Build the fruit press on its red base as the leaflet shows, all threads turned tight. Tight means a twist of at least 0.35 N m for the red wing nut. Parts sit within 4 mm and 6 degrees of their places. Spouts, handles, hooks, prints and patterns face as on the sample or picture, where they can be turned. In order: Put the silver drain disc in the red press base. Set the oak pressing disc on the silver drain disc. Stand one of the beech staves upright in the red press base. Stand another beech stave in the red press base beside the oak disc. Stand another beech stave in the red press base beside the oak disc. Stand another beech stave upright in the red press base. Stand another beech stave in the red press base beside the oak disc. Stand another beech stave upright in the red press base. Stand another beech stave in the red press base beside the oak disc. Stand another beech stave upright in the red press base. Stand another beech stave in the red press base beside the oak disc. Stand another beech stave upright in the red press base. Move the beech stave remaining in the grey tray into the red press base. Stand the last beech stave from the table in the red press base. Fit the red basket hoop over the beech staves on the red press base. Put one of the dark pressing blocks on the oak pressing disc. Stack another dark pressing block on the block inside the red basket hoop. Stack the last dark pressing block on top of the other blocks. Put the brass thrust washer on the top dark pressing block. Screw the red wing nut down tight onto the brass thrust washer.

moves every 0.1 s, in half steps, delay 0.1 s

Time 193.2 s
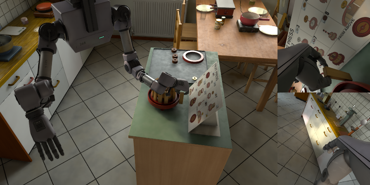C542 R416685382500600500556500417096t515488623i526605624m505606625r484606622l460602603e378691456 L570748522510589545401507508013t515474625i522437626m505456571r489460563l473462557e488721562

L500500500500502500500t500495499i500504499m500500499r500500499l500500499
L500492498500514500500t500494499m500500498r500499498
L501486496498528502500t500493499i499506499l500500498
L503480496495544503500m500500498r500499498
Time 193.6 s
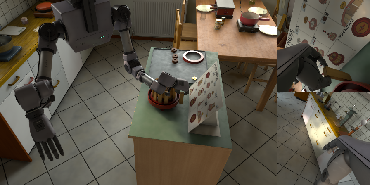C542 R416685382500600500556500417096t515488623i526605624m505606625r484606622l460602603e378691456 L570747522512588545401507512012t515473624i522437626m505456570r489460562l473462556e488721563

L503474494493556503500i499507498m500500498
L501470494493562503500t502492498i500508497m500500498r500500498l500499498
L499468494493562505500t502491498i499509497m500500497r500499498
L499468496493562507500t502490497i499510497m500500497r500499497l500499498
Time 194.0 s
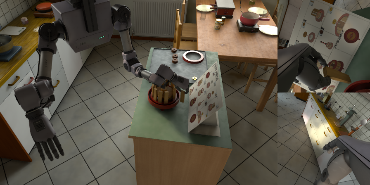C542 R416685382500600500556500417096t515488623i526605624m505606625r484606622l460602603e378691456 L571742520525590535412506547011t514473625i522437626m505456568r488459560l473462554e486723573

L496468497495562507500t502489497l500499498
L494470497495562507500t502488497i499512496m500499498r500499498
L492472498497560507500m500499498
L488472500497562507500l500500499
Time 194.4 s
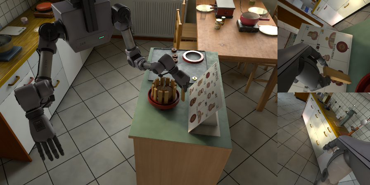C542 R416685382500600500556500417096t515488623i526605624m505606625r484606622l460602603e378691456 L570736518533593517442506581011t514472624i522437626m505456564r488457557l472460552e494723587

L484474499498562510500r500500499
L481478502498562510500
L479484502500560510500
L475492505500560510500
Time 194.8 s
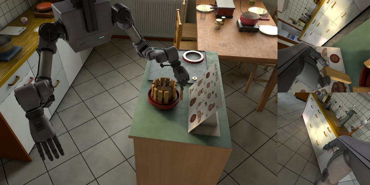C542 R416685382500600500556500417096t515488623i526605624m505606625r484606622l460602603e378691456 L567730517533594501484505599011t514472624i522437626m505455563r488457556l472460551e511715606

L473496505500562510500
L472502507502562511500
L476508506504560509500
L478514506504560509500
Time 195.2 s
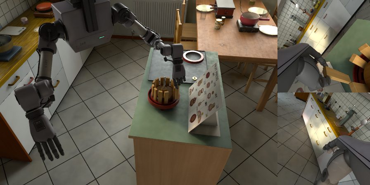C542 R416685382500600500556500417096t515488623i526605624m505606625r484606622l460602603e378691456 L561729518525596489528504596011t514472624i522437626m505455563r488457556l472460551e525701618

L482518507505558507500
L487516504503548507500
L491514502503534505500
L498508502504518503500t503490498i499510497
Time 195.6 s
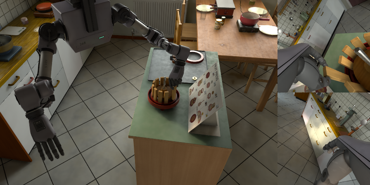C542 R416685382500600500556500417096t515488623i526605624m505606625r484606622l460602603e378691456 L556732519515597483564504577011t514472624i522437626m505455563r488457556l472460551e530699614

Lt503494499i499507498
L500500500t503495499i499506498m500500501r500501502l500500501
Lm500500502l500501502
Lm500501503r500501503
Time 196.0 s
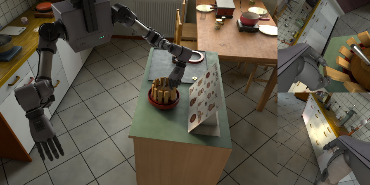C542 R416685382500600500556500417096t515488623i526605624m505606625r484606622l460602603e378691456 L555734519512598483570504571012t515473624i522437626m505455563r488457556l472460551e530700611

L500504502505496505500t501493499l500501502
L499510504510494510500
L500520502508496510500
L500526502
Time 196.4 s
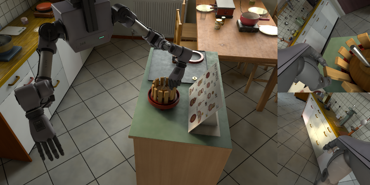C542 R416685382500600500556500417096t515488623i526605624m505606625r484606622l460602603e378691456 L555735520509599487568503573012t515473625i522437626m505456566r488458559l473461553e529701610

L498520502
hold
L500500500
hold
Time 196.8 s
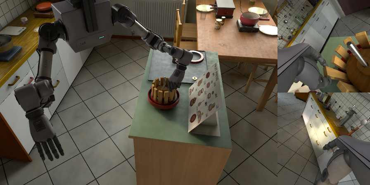C542 R416685382500600500556500417096t515488623i526605624m505606625r484606622l460602603e378691456 L555738520507599489568504573012t515473625i522437626m505456566r488458559l473461554e528703608

hold
L500502498500500498500
L501504496503500494500
L498506498
L498508500
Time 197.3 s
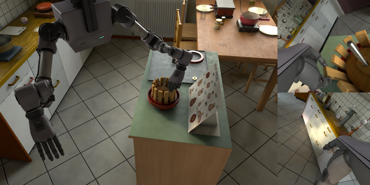C542 R416685382500600500556500417096t515488623i526605624m505606625r484606622l460602603e378691456 L555739519509599490568501573012t515473625i522437626m505456566r488458559l473461554e527704607

L500510500
L500510500
L500510502
L497510506
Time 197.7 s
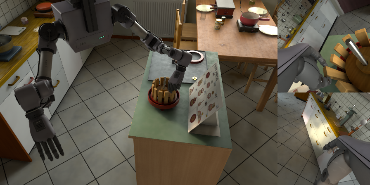C542 R416685382500600500556500417096t515488623i526605624m505606625r484606622l460602603e378691456 L555741519509599490568501573012t515473625i522437626m505456566r488458559l473461554e526705607

L495510503
L497508504
L497510504
L499510504
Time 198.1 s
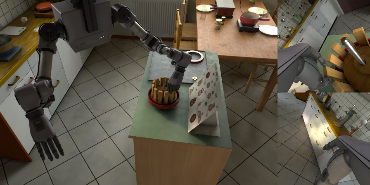C542 R416685382500600500556500417096t515488623i526605624m505606625r484606622l460602603e378691456 L554743520509599490568501573011t515473625i522437626m505456566r488458559l473461554e525705607

hold
hold
hold
R519506516500488500500t500503501i500497501m500497500r500497500l501498501 L500502500t500497499i500503499
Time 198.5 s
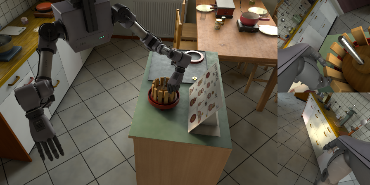C542 R416685382500600500556500417096t515488623i526605624m505606625r484606622l460602603e378691456 L554744521509599490568501573011t515473625i522437626m505456566r488458559l473461554e524706608

R542514537498474500500t500507501i499493501m500493500r501493500l501495503 Lt500499500i500501500
R565524555498460498500t500510501i499490501m500490500r501490500l502493504 Lt500501500i500499500
R578530568498450498500t500511500i499490500m500489500r501489500l501494503 L500498500
R586532574498444498500t500510500i499490500m500489500r501489500l501493503 L500480500t501501500i500499500
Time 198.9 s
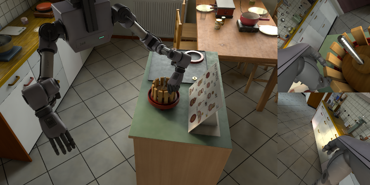C542 R426689390501600499572499431086t515496624i525596626m505598625r485598622l462596606e380695458 L554744521509599490568501573013t514474625i522436626m505456566r488458559l473461554e524706608

R589532576498442498500t500510500i499490500m500489500r501489500l502493503 L497462495t500501500i500499500
R587532574499444496500t500511500i499490500m500489500r501489500l502491502 L483462470500500502500t500505500i500495500
R589532574499444496500t500512500i499490500m500489500r501489500l502490501 L467472441501502506500t500505500i501493500m500500504r500501503l500501503
R586530574500444498500t500512500i499489500m500489500r501489500l502490500 L451480415502504509500m500500506r500501505l500501504
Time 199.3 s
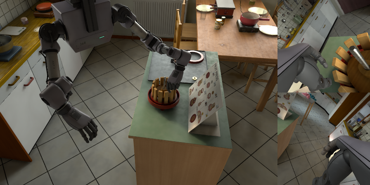C542 R445696406503600498594496466061t515509624i524584626m505585625r486584622l464586610e391701466 L552738517508599490568502573018t514477625i522433626m505456566r488458559l473461554e525705606

R582528569501448496500t500501500i500497500m500497500r500495500 L447478404502504509500m500500506r500501505l500501504
R567522556501458496500t500511499i500495499m500497499r500495500l501494500 L440480399500504508500m500500504r500501504l500500503
R547516540500470498500t500499500i500498500m500499500r500499500l500499500 L438482400501502506500t500500499m500500503
R522508521500484500500t500503500i500495500m500495500r500497500l501497500 L437484406503502507500
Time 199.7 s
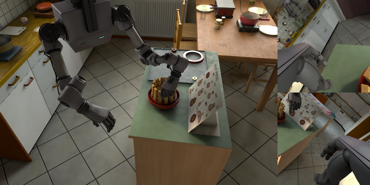C542 R460701420506600499600494500044t515519624i523576625m505578625r487576622l466577609e406704473 L540734497502600491570505571022t515480625i523428626m505457573r489460565l473462558e514715579

Rt500501500l501497500 L438486411503504507500r500500501l500500501
R500500500t501518497i499492498m500496499 L453488428501504506500
Rt499500500i500499500m500499500l500499500 L469490447501502504500
Rt500502500i500499500m500499500 L485492473
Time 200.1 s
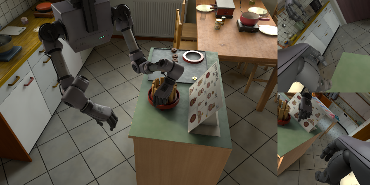C542 R462702421506600499600495505030t516527623i523570625m505573625r487574622l466574609e409704475 L528731480497600492571508570022t515480624i523428626m505457574r489460566l473462560e502714555

Rt499493502i500503501m500500501
Ri500502500
Rt500498500
hold
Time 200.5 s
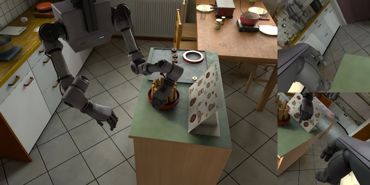C542 R462702421506600499600494505036t515521625i523572625m505573626r487574622l466574609e409704475 L527730477497600493571508570022t515480624i523428626m505457574r489460566l473462560e500713551

hold
hold
hold
hold
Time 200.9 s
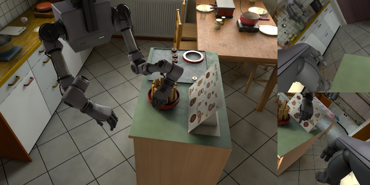C542 R462702421506600499600494505037t515521624i523573625m505573626r487574622l466574609e409704475 L527730477497600493571508570022t515480624i523428626m505457574r489460566l473462560e500713551

hold
hold
hold
hold
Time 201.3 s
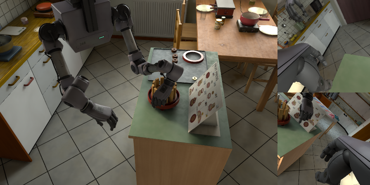C542 R462702421506600499600494505037t515521624i523573625m505573626r487574622l466574609e409704475 L527730477497600493571508570022t515480624i523428626m505457574r489460566l473462560e500713551

B500500501
B501502505
B502505512
L502500500 B505509520
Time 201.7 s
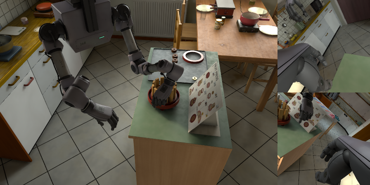C542 R464702422506600499600494505037t515521624i523573625m505573626r487574622l466574609e410704475 L528730478497600493571508570022t515480624i523428626m505457574r489460566l473462560e500713552

B507512528
B509516536
B510519543
B511522549
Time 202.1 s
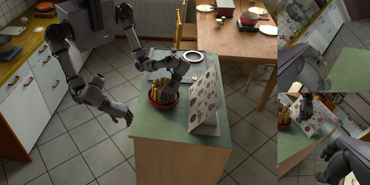C542 R483702427506600500599494514037t515521624i523573625m505573626r487574622l466574609e422704475 L542730489497600492564508576022t515480624i523428626m505457574r489460566l473462560e506713559

B513525557
B514527562
B515530567
B516533573
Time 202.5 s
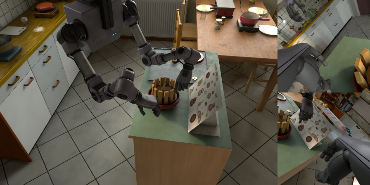C542 R517702441505600501595495531037t515521624i523573625m505573626r487574622l466574609e448704478 L565730512499600492550508586022t515480624i523428626m505457574r489460566l473462560e517713574

R502500501501500498500 B517535578
B518536581
B518537583
B518538584
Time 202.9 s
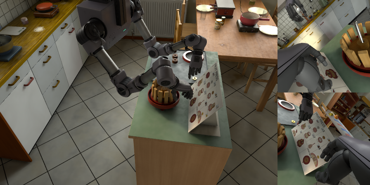C542 R559702469505600503585494552037t515521624i523573625m505573626r487574622l466574609e482704488 L589730550501600492529508595022t515480624i523428626m505457574r489460566l473462560e529713598

B518538585
B518538585
B519538586
B518537583
